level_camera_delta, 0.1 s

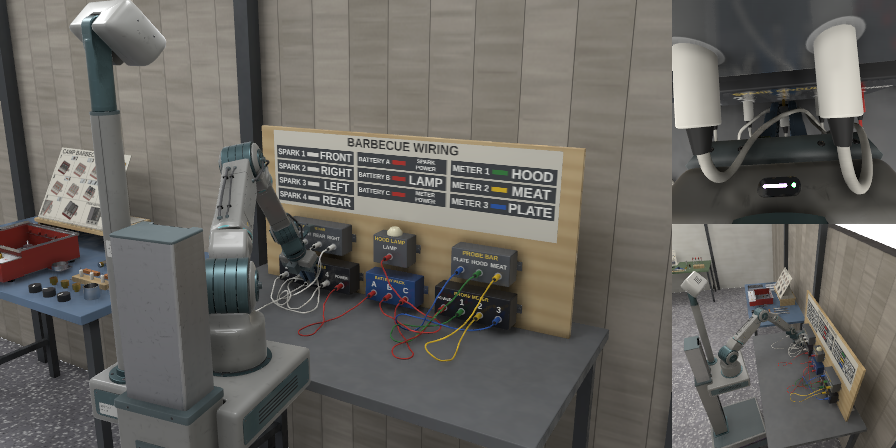R -93 725 1984, 29 84 46, 84 1 -54, 13. Camera 773, 0 27 96, 100 2 0

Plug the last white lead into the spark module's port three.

R500500501500500500519
